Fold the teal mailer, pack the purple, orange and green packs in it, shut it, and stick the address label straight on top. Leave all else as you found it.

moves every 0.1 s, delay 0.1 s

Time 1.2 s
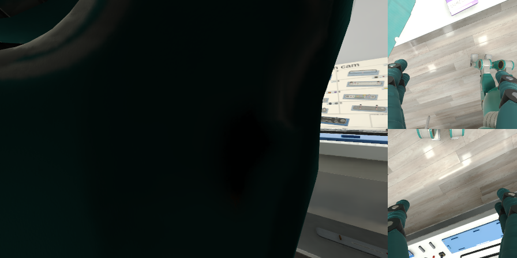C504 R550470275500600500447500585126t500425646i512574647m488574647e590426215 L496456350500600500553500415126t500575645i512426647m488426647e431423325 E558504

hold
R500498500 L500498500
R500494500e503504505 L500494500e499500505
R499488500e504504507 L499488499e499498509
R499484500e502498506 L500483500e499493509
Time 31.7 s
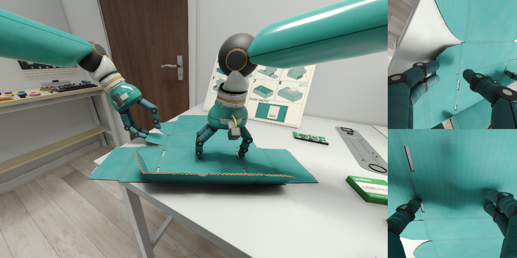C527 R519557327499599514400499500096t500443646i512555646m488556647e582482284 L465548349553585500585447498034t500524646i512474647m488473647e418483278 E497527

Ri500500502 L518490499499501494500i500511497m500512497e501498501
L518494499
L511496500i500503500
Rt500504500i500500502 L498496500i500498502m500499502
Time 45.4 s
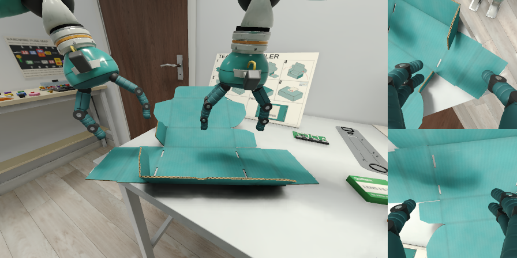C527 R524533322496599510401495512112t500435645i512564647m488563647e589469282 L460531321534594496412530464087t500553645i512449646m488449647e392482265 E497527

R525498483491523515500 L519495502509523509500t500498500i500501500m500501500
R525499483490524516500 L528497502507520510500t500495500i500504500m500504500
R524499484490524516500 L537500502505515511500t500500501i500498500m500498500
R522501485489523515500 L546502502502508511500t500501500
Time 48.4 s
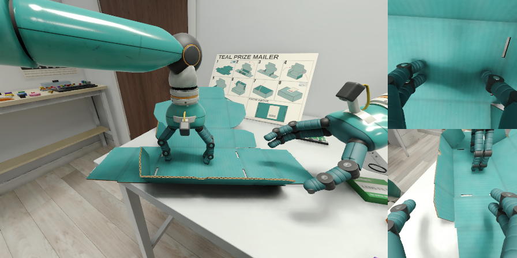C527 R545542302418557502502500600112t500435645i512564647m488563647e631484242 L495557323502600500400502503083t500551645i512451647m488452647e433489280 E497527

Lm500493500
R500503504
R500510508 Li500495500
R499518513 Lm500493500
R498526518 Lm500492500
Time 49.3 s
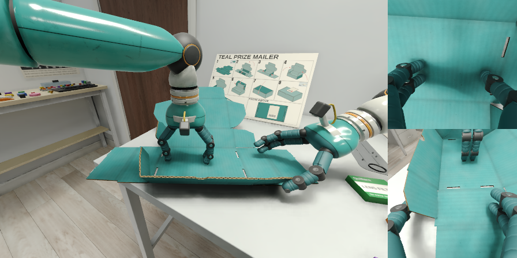C527 R544552312418557502502500600112t500435645i512564647m488563647e624494249 L494557323501600500400501503083t500550646i512450647m488451647e433489280 E497527

R480495525
R476496518 Lm500491500
R475499511 Lt500502500
R477501506t500502501 Li500495500
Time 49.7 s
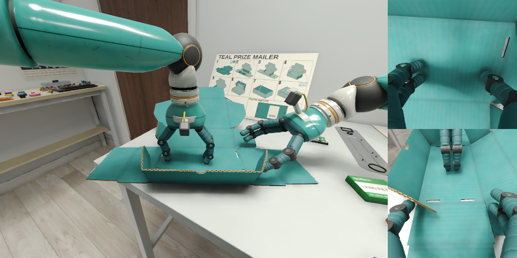C527 R537550322418557502502499600113t500434645i512564647m488563647e617495258 L494557323502600500400501503083t500550646i512450647m488451647e433489280 E497527

R487501504 Lm500491499
R504500502
R524499501 Lm500491499
R541497499
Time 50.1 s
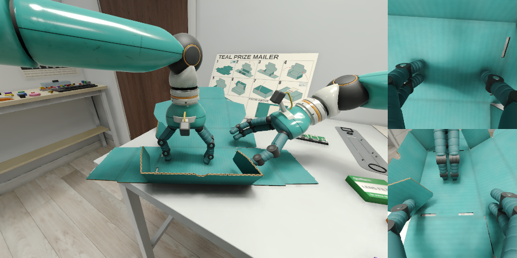C527 R532549323418557502502499600111t500436646i512564647m488563647e615495260 L494557323501600500400501503086t500551645i512451646m488446646e434489280 E497527

R547496500498501500500 L499514499500499501500i500494501m500503501
R542496503494503501500t500499500e510492492 Lm500507501
R530497510488506503500 Li500493501
R513497518481510506500 Li500495501m500502501
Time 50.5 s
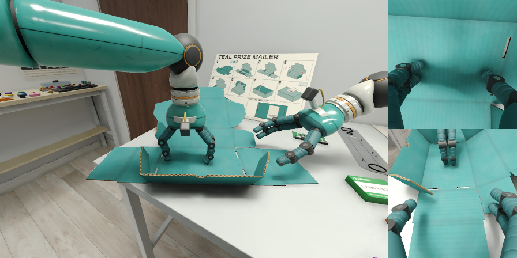C527 R550547323418557502504503600111t500436646i512564647m488563647e620493255 L494557323501600501400501503087t500552645i512451646m488444646e434489280 E497527

R501497524475513507500 Lt500496501i500501501m500503501
R497497526473514507500e474516520 Lt500492501i500504501m500506501
R496497526473514508500e471519519 Lt500489501i500506501m500508501
R496498525472514508500e469517519 Lt500489500
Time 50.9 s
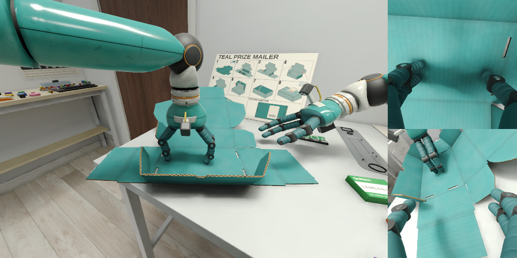C527 R553545332412548499519537591112t500435646i512564647m488563647e613496262 L495557323501600501400501503087t500552645i512452646m488445646e434489280 E497527

R496497525473514508500e468511519 Lt500490500
R495499523475513507500e469507518 Lt500491500i500505501m500507501
R489499518480511505500e475504513 Lt500493501i500504501m500506501
R478501511487507503500e487505505 Li500503501m500505501
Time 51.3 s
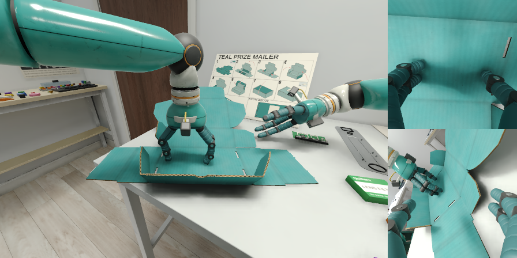C527 R550543342407536501529574561112t500435646i512564647m488563647e596502271 L495557323501600501400501503086t500551645i512452646m488445646e434489280 E497527

R474500503495503501500e500505497 Lt500495501i500502501m500504501
R479504493500500500500e512507490
R488503487505498499500e519506485 Lt500496500
R496504482511495499500 Li500501500
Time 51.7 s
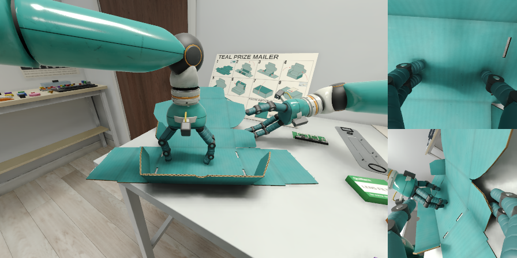C527 R541543342406534502530579554112t500435646i512564647m488563647e597504270 L495557323501600501400501503086t500551645i512452646m488445646e434489280 E497527

R502504481517490498500 Lm500503500
R505506481522486496500 Li500501501
R507507483525483495500i500499500 Lt500497501i500500501
R507508484526482495500i500498500
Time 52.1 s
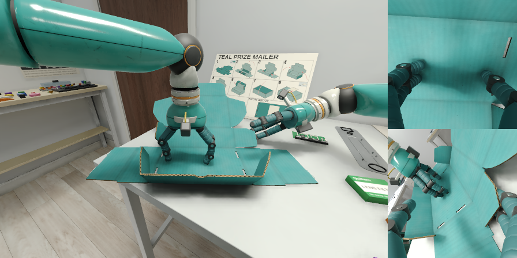C527 R541545334408538498524562575112t500435646i512565647m488564647e605506264 L495557323501600501400501503086t500551645i512452646m488445646e434489280 E497527

R507508486526483495500 Lt500498501m500502501
R508510489526483495500i500496500 Li500499501
R506510491525486495500e510497493
R501508491520491495500i500495501
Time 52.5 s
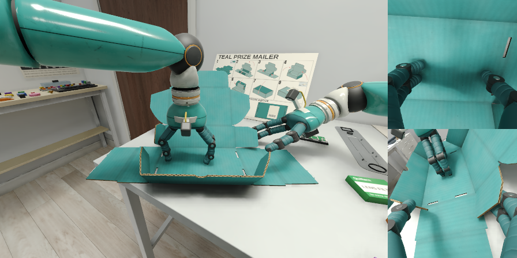C527 R544549327413548491505526596113t500435646i512566646m488564647e608506261 L495557323501600501400501503086t500551645i512452646m488445646e434489280 E497527

R493506491515497494500i500495501
R482504492510503495500 Li500500501
R474502494505504497500 Lm500503501
R470501497502502499500i500496502
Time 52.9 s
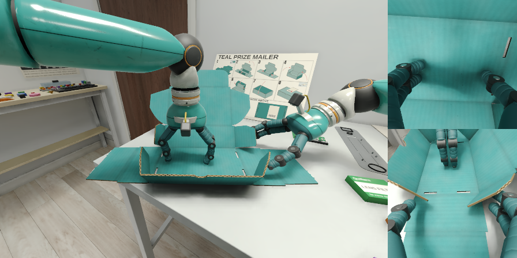C527 R540551323418557501501501600112t500435646i512564646m488564647e614505255 L495557323501600501400501503086t500551645i512452646m488445646e434489280 E497527

R469501500
R470501502t500500499
R472501502
R476501502i500500499
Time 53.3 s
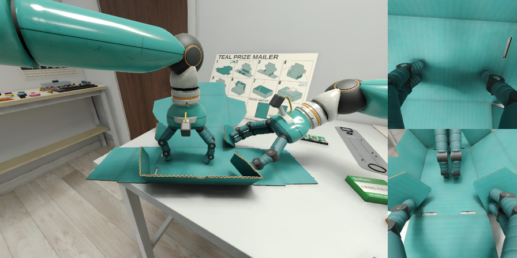C527 R529552322418557502502499600111t500435646i512561647m488564647e611507257 L495557323501600501400501503086t500552645i512452646m488445646e434489280 E497527

R483501502i500502499
R492501502i500503499 Lt500497500
R501501501
R510501501
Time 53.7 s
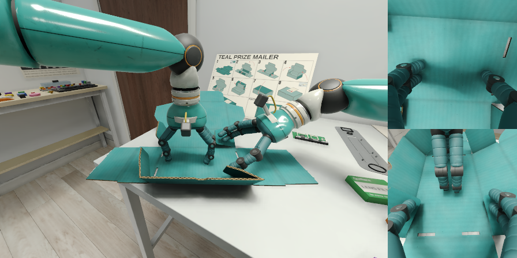C527 R522551323418557502502500600111t500435645i512562647m488564647e608508259 L495557323501600501400501503086t500551645i512452646m488445646e434489280 E497527

R523501501
R537500502e516492489
R541499504498502501500 Lt500498501
R533498509495504503500
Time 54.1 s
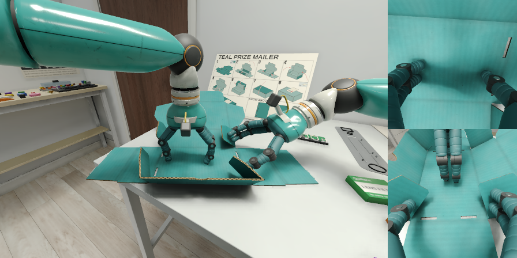C527 R534551322418557502503500600111t500435645i512563647m488564647e614505255 L495557323501600501400501503086t500551645i512452646m488445646e434489280 E497527

R520499515490507506500
R504499524485511509500
R494498530482514511500
R491497531481515512500 Lt500497501
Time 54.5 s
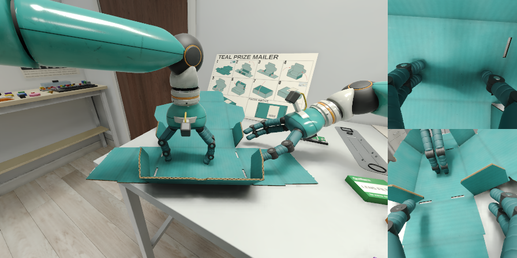C527 R541550328414550504512514598111t500435645i512563647m488564647e612506257 L495557323501600501400501503086t500551645i512452646m488445646e434489280 E497527

R492498526483513510500
R494499519488509507500
R497500512493505504500 Li500500501
hold
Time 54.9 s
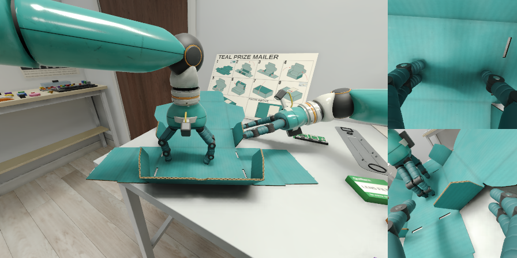C527 R537548339408538509526539588111t500435645i512563647m488564647e603509262 L495557323501600501400501503086t500551645i512452646m488445646e434489280 E497527

hold
R500501501500501500500 Lt500496500
hold
hold
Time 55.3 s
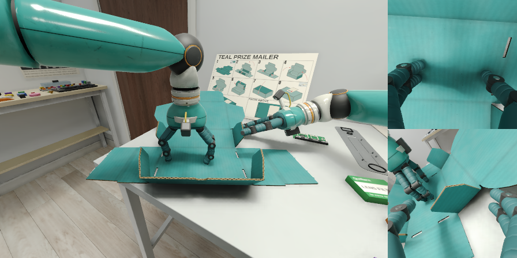C527 R537548340408537511527542587111t500435645i512563647m488564647e603510263 L495557323501600501400501503086t500551645i512452646m488445646e434489280 E497527

R498494500487501504500t500493501i500508500m500507500
R495487498475503507500t500485498i500516497m500515497
R489486501475503507500t500478491i500522491m500522491 Lt500497501
R483490504479502506500t500476485i500525486m500526486e488495512
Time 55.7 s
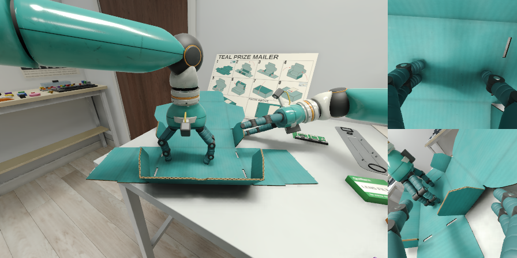C527 R536544339406534506526558577126t500428645i512571646m488571646e601509264 L495557323501600501400501503086t500551645i512452646m488445646e434489280 E497527

R478494503488501504500t500480486i500520488m500520488e491497509
R476497500496501501500t500488491e496500502
R479498497t500495496m500506495
R484498494502499500500m500504497
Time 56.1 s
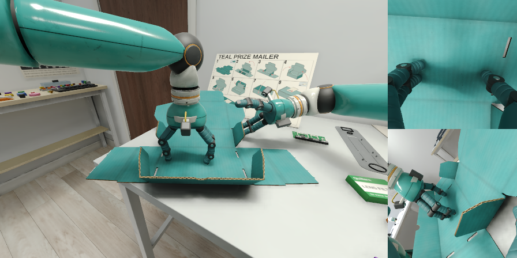C527 R528540340404529503524573564126t500403630i512596633m488595634e598507267 L495557323501600501400501503086t500551645i512452646m488445646e434489280 E497527

R489499488508497500500m500502499
R493500482513495499500m500501500
R498503478518493499500
R503507477521491499500i500498501
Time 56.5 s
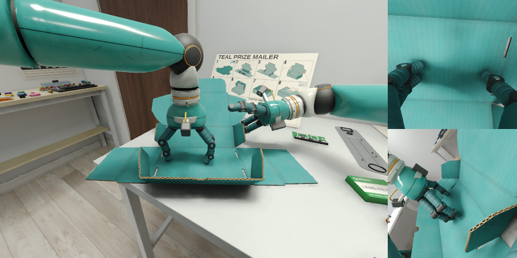C527 R523540334405530503523566571126t500402629i512599631m488599631e602509264 L495557323501600501400501502086t500551645i512452646m488445646e434489280 E497527

R505510477521489500500m500499500
R506511478520487501500
R507510481516487501500i500498501
R506508485512489501500
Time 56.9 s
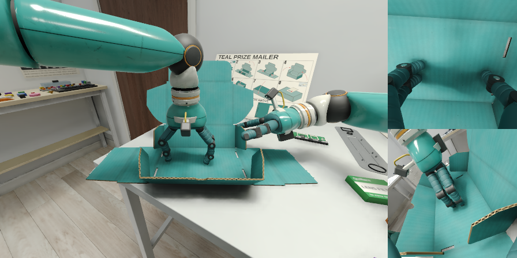C527 R525543324405531498511540591126t500402629i512598631m488597632e606513257 L495557323501600501400501502086t500551645i512452646m488445646e434489280 E497527

R505504489506491502500
R503501491502493502500
R502501494500495501500
R501501496500497500500
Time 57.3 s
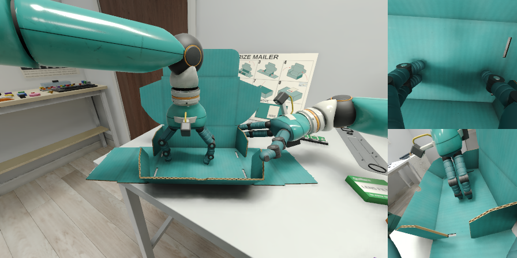C527 R527545319405530490499528596126t500402629i512597632m488598632e607514255 L495557323501600501400501502086t500551645i512452646m488445646e434489280 E497527

R501504498504497500500i500501500
R502508498508496501500e500501500
R503511498511495501500
R503513498513495501500
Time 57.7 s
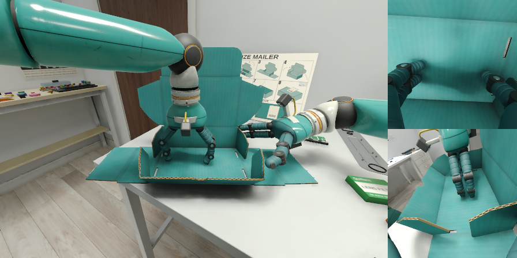C527 R528546317405530488495521598126t500402629i512599631m488598631e607514255 L495557323501600501400501502086t500551645i512452646m488445646e434489280 E497527

R504514498514495501500
R503514498514496501500i500497502
R499510499510500501500i500496502
R495506500506506501500i500495503
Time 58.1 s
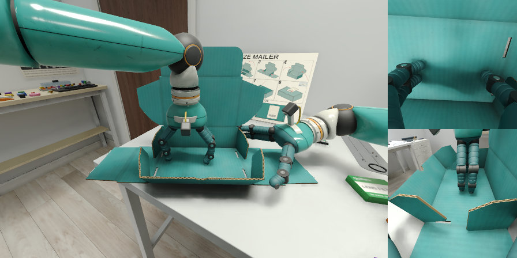C527 R530551316406531489488500599126t500402629i512600630m488597632e606517254 L495557323501600501400501502086t500551645i512452646m488445646e434489280 E497527

R492504500502510500500
R491502502500511500500
R493500506498508500500
R496499509497504500500
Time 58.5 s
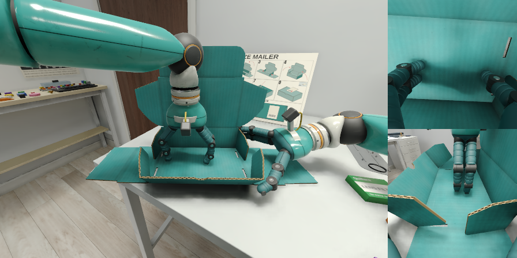C527 R527552317405531502500494600126t500402629i512597632m488597632e609520248 L495557323501600501400501502086t500551645i512452646m488445646e434489280 E497527

R497499510497503500500i500499500
R498499509497502500500
R498499506t500501501i500501500
Ri500502499
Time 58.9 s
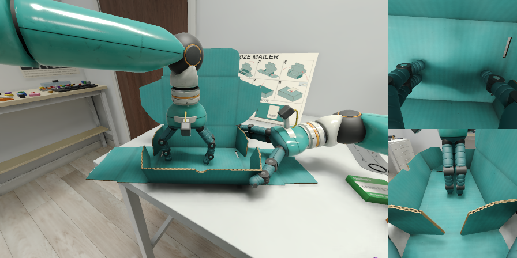C527 R526551320405531506506498600126t500401628i512595633m488597632e608520249 L495557323501600501400501502086t500551645i512452646m488445646e433489280 E497527

Rt500502501i500502499
hold
Rt500505506i500495506m500494506
R499501502t500508508i500488509m500488509
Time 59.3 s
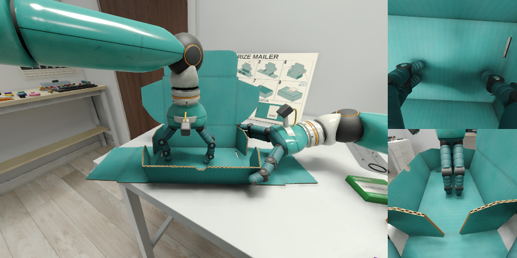C527 R526551321405531506506498600126t500402629i512598631m488597632e608519249 L495557323501600501400501502086t500551645i512452646m488445646e433489280 E497527

Rt500507507i500486510m500486510
Rm500487508
Ri501492505m500490506
Ri501495503m500485507
